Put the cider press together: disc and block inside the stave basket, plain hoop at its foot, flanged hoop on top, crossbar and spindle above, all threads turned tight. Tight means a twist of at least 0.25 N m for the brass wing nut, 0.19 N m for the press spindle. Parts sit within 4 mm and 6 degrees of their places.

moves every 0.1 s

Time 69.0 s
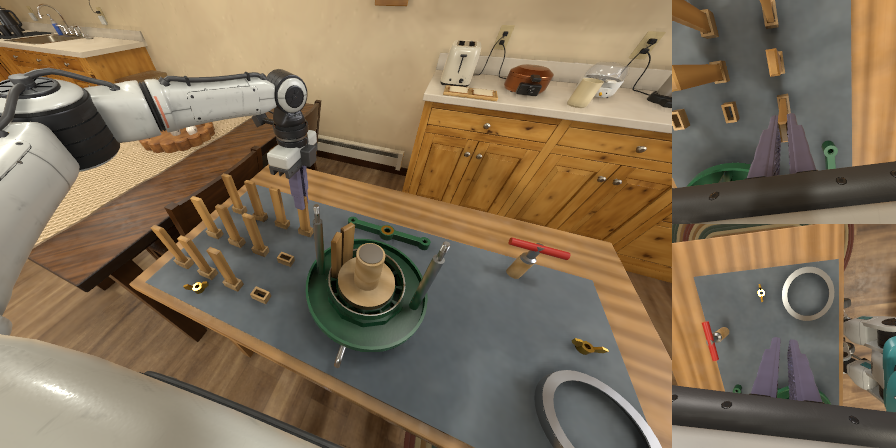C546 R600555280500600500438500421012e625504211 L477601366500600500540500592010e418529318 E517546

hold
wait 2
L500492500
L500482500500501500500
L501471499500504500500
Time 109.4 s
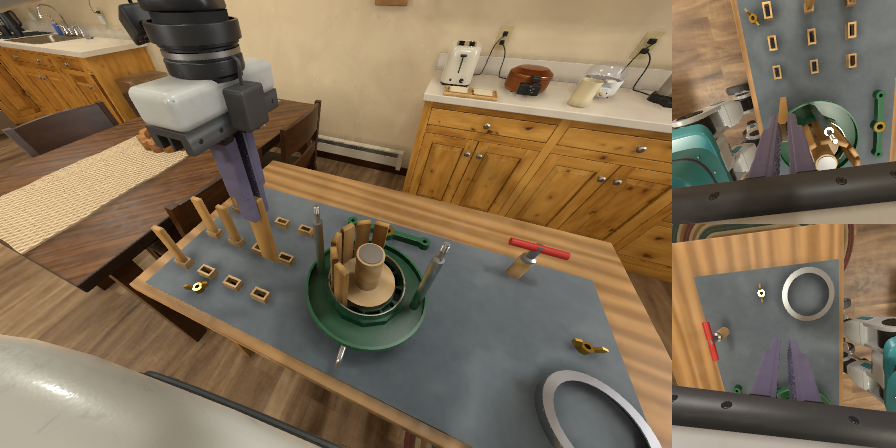C546 R600555280500600500438500421012e625504211 L472558311499600500540500592010e400505302 E517546

L546484483e541477510
L547484483e543478507
L547485483e544480505
L547489484e545483503
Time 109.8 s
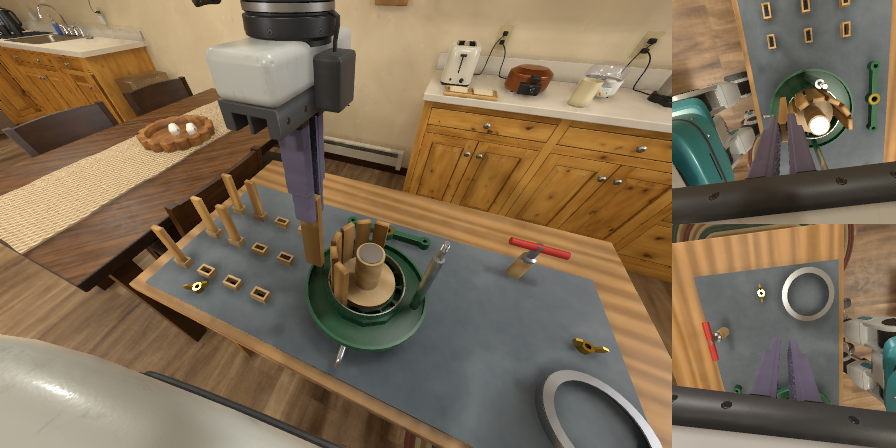C546 R600555280500600500438500421012e625504211 L493550304499600500540500592010e419495306 E517546

L545497484e542487502
L531517489e529498504
L517537494e514510508
L506548498e505517511
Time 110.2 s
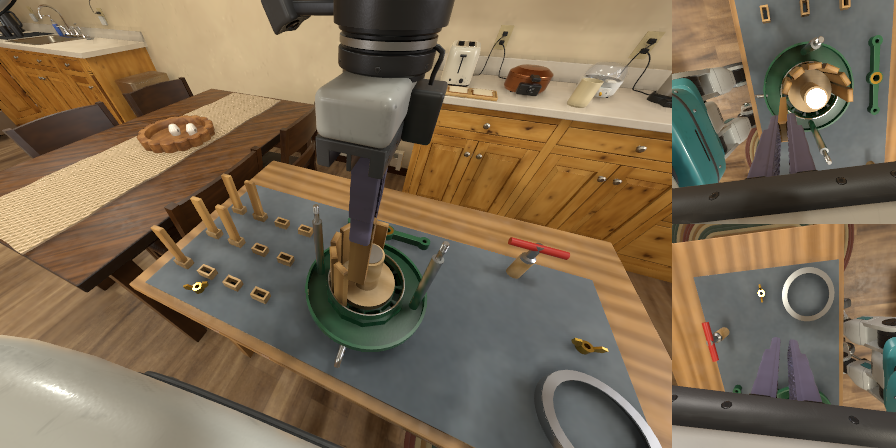C546 R600555280500600500438500421012e625504211 L507557298500600500540500592010e433493308 E517546

L501549500e502517511
L500543500
L499535500
L499527500
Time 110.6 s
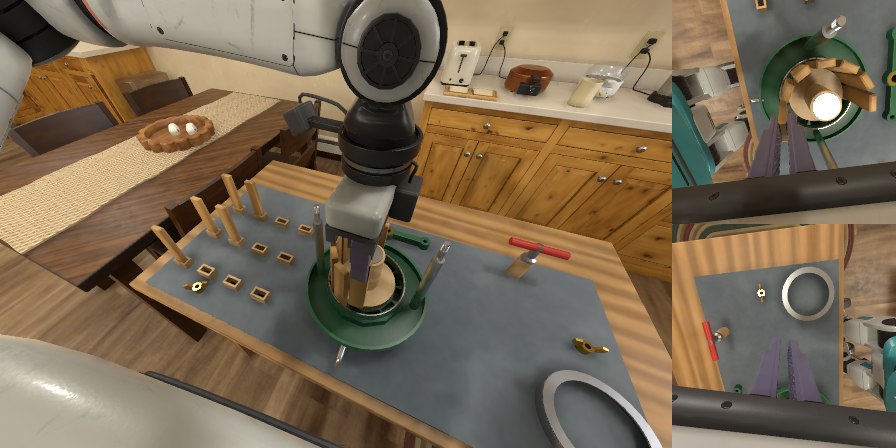C546 R600555280500600500438500421012e625504211 L508576298500600500540500592010e434501312 E517546

L499520501
L500510500
hold
hold
L500500500
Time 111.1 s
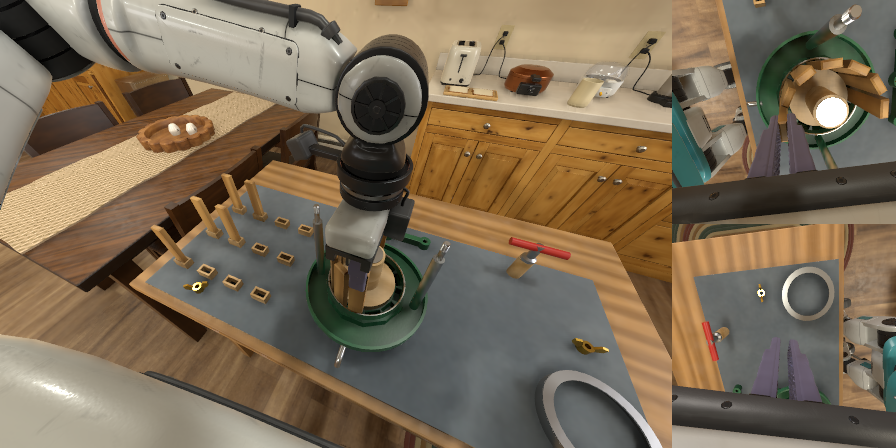C546 R600555280500600500438500421012e625504211 L508582298500600500540500592010e435503313 E517546

L500502501
L500504502
L500505501
L500505500
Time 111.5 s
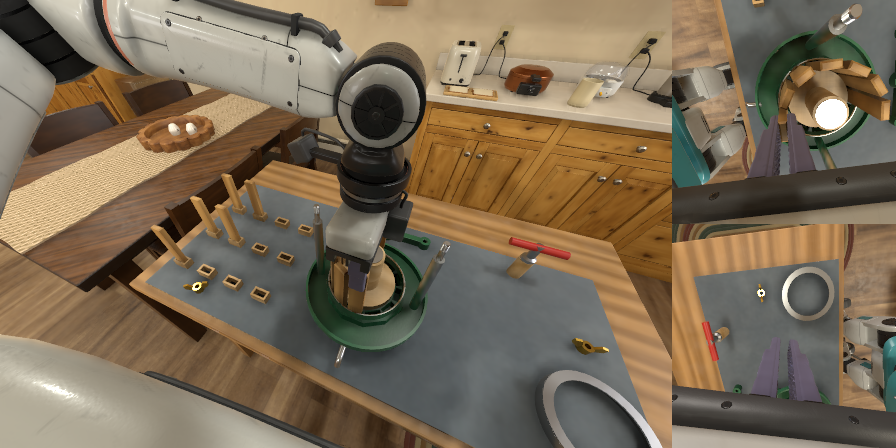C546 R600555280500600500438500421012e625504211 L508583299500600500540500592010e435504314 E517546

L500505500
L500505500
L500505500
L500505500
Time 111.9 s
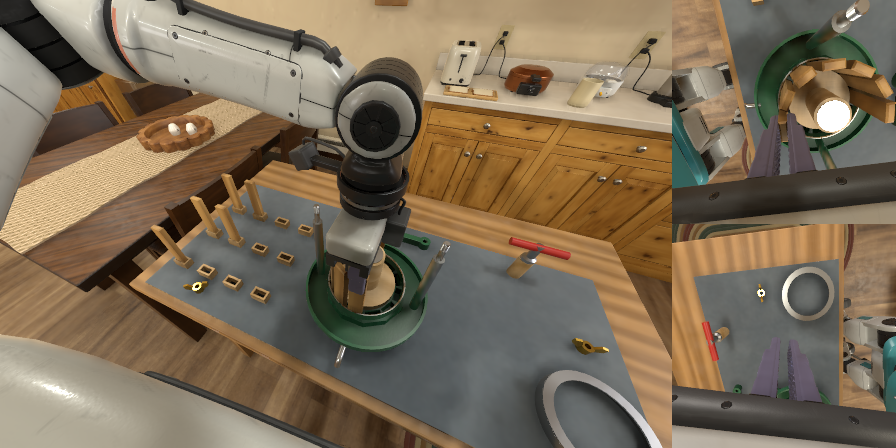C546 R600555280500600500438500421012e625504211 L508586299500600500540500592010e435505314 E517546

L500506500e501499500
L500506500
L500505500
L500505500500500500510
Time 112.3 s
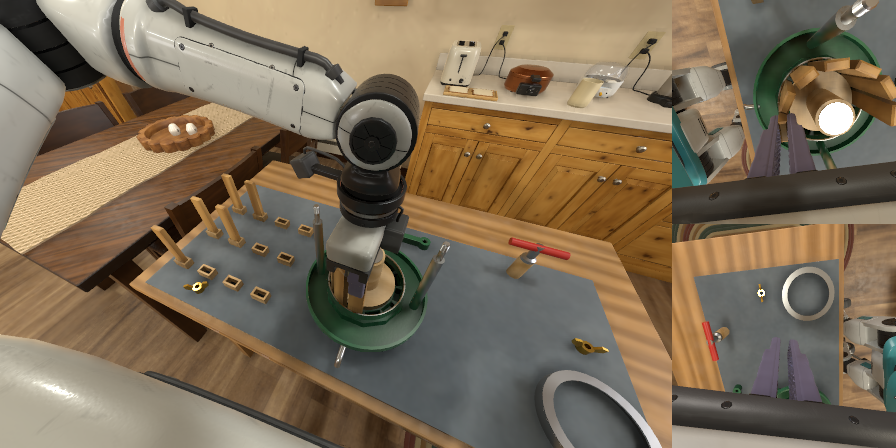C546 R600555280500600500438500421012e625504211 L508588299500600500540500592010e436505315 E517546

L500503500500500500509
hold
hold
hold
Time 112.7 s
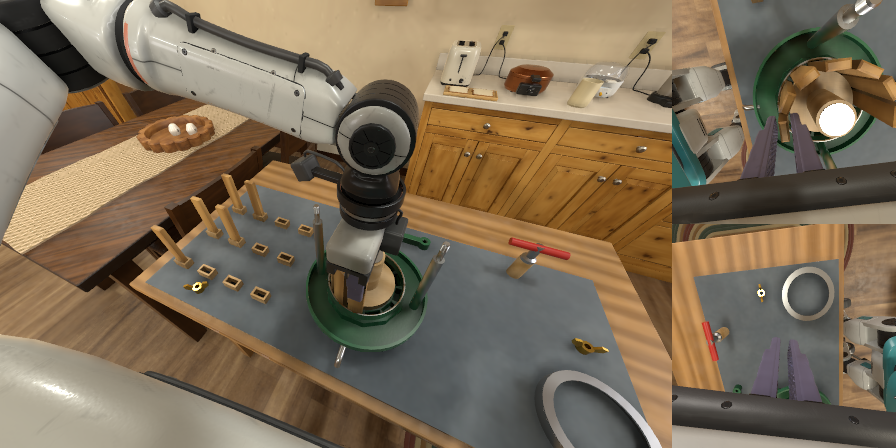C546 R600555280500600500438500421012e625504211 L508589299500600500540500592019e436506315 E517546

hold
hold
hold
hold
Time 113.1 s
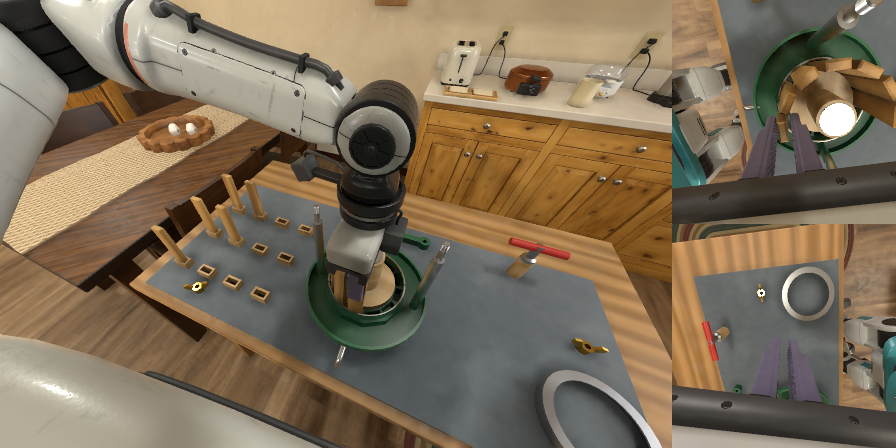C546 R600555280500600500438500421012e625504211 L508589299500600500540500592019e436506315 E517546

L500491500
L500482500
L500473500
L497469501
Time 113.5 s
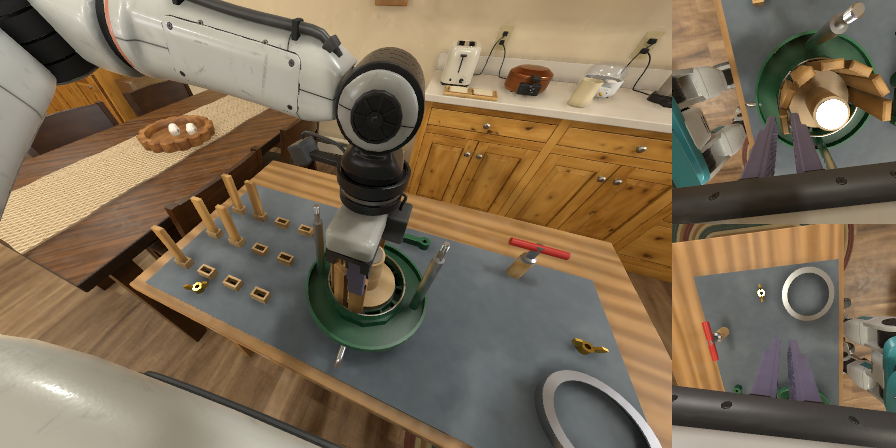C546 R600555280500600500438500421012e625504211 L508582299500600500540500592019e435503314 E517546

L485471505e480489492
L471478510e466495492
L460492515e457504493
L455504518
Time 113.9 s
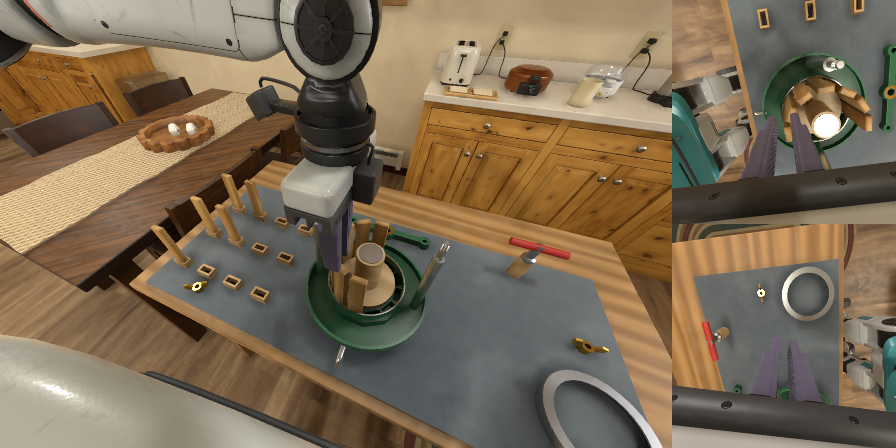C546 R600555280500600500438500421012e625504211 L496573303501600500540500592019e421501310 E517546

L455508521
L457508523500500501513
L458509526e461516487
L458509528e464515485
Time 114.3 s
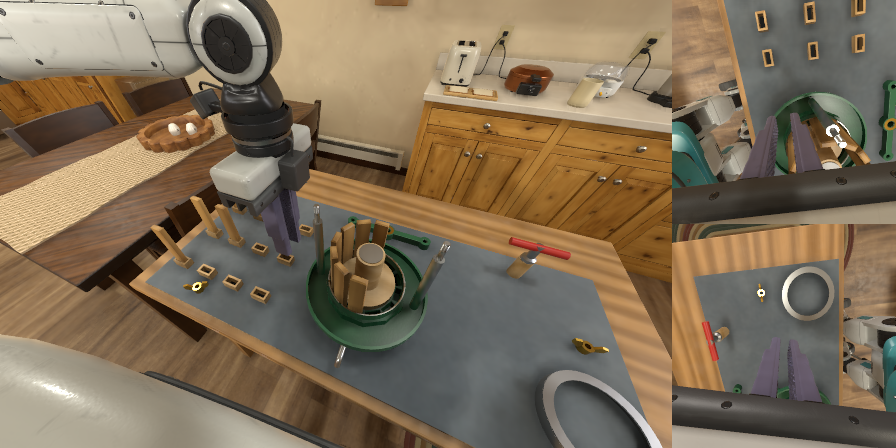C546 R600555280500600500438500421012e625504211 L477576313501600500540500592019e402509306 E517546

L460508529
L461508530
L462508532
L463508533
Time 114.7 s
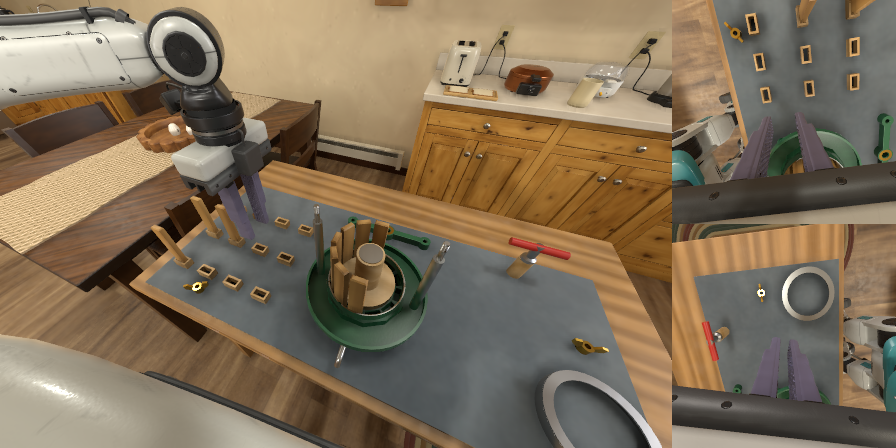C546 R600555280500600500438500421012e625504211 L459580327501600499540500592032e389517300 E517546

L464509533
L465508534e490506492
L465508535
L466507535
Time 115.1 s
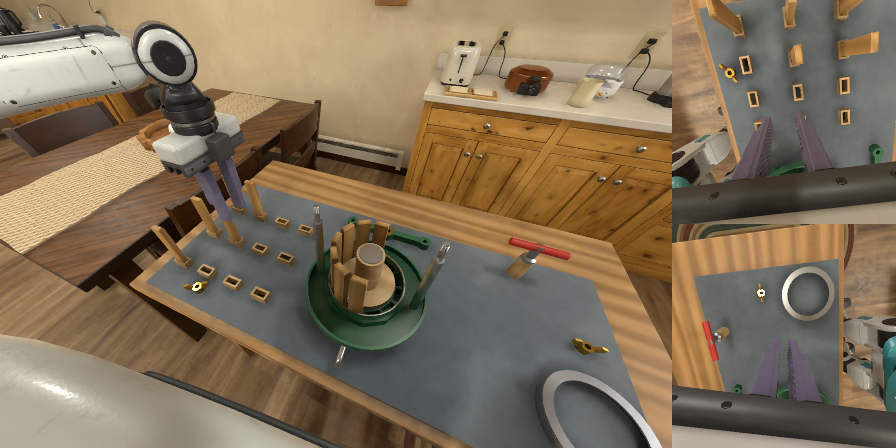C546 R600555280500600500438500421012e625504211 L444584342500600499540500592032e384521296 E517546

L469508531
L473506527
L478505522
L484503517
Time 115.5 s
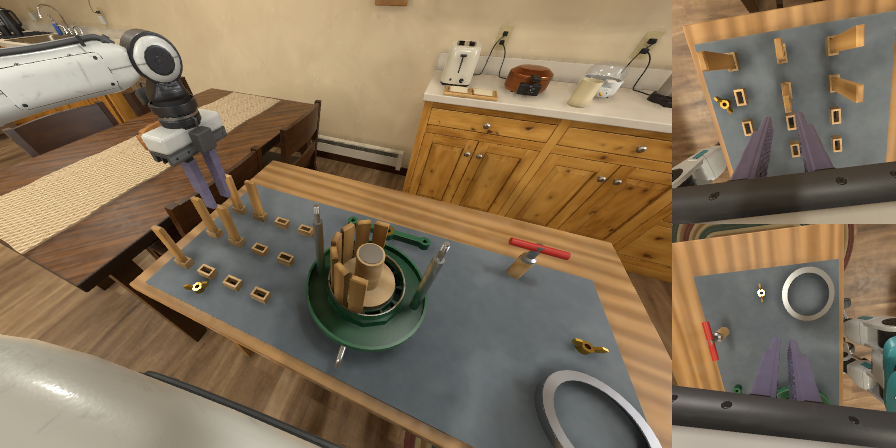C546 R600555280500600500438500421012e625504211 L431587354500600499540501592032e384524296 E517546

L491502509
hold
hold
hold
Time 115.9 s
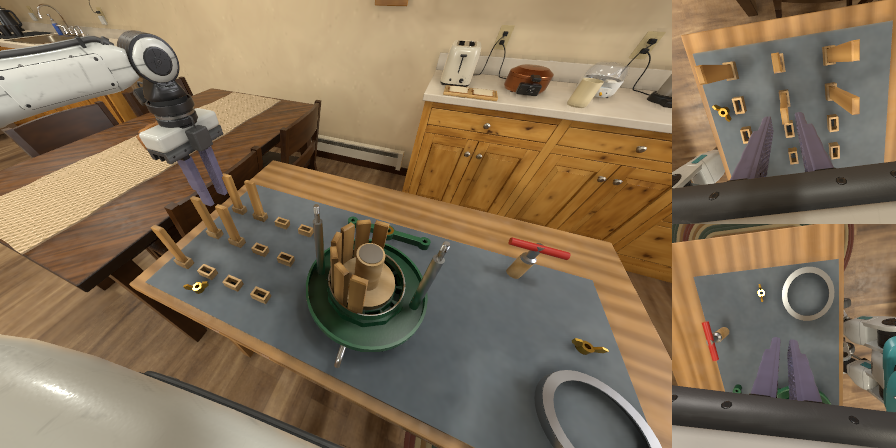C546 R600555280500600500438500421012e625504211 L429587356500600500540500592032e384524296 E517546

L501510500
L501520500
L500526500e499505500
L499526500e499505500
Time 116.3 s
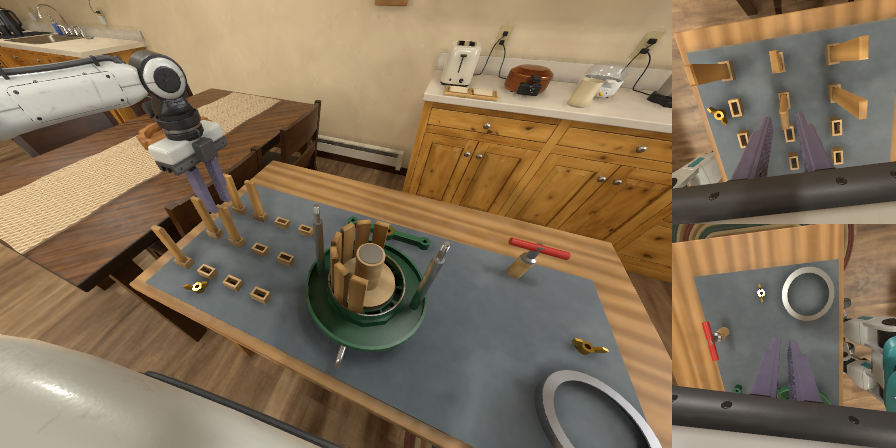C546 R600555280500600500438500421012e625504211 L429595356500600500540500592032e384526297 E517546

L500521500e500505501
L500516500e500504501
L500508500e500501500
L500502500
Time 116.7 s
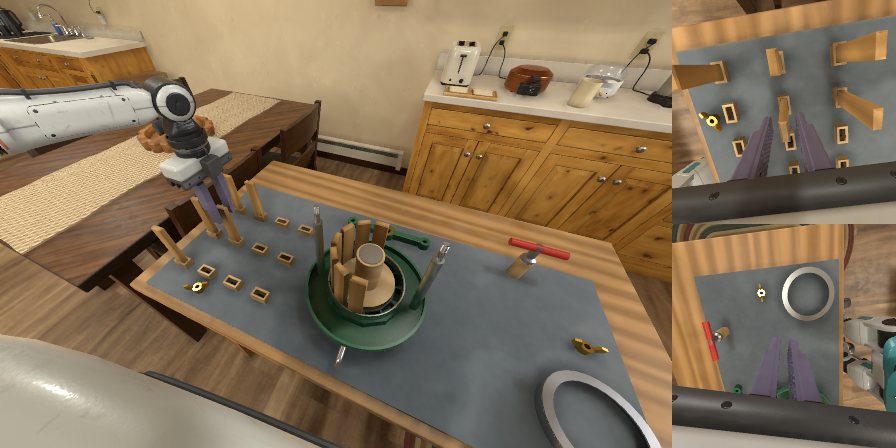C546 R600555280500600500438500421012e625504211 L429602356500600500540500592032e384527297 E517546

hold
L501500500500500500468
hold
L500500500
